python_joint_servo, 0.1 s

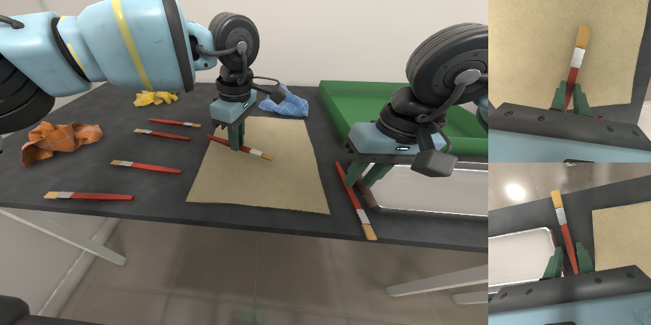R joints 147 47 -93 114 -74 94 -115, 480 -204 49, 0 0 -100, -4 100 0, 26. L joints 147 17 -98 82 -72 90 -48, 571 57 52, 0 -1 -100, -93 38 0, 15. Torso joints 214. Base. Head 6 46. Camera 253 8 312, 69 7 -72, 10 -100 0
right.servo_j([2.565, 0.818, -1.630, 1.992, -1.297, 1.647, -2.010])
right.gripper.move(0.026)
left.servo_j([2.570, 0.299, -1.717, 1.438, -1.253, 1.563, -0.843])
left.gripper.move(0.015)
torso.move(0.214)
base.move(0.000, 0.000, 0.000)
head.move(0.099, 0.800)

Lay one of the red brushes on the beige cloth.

right.servo_j([2.564, 0.823, -1.629, 2.001, -1.297, 1.646, -2.004])
left.servo_j([2.580, 0.279, -1.721, 1.463, -1.243, 1.549, -0.673])
left.gripper.move(0.013)
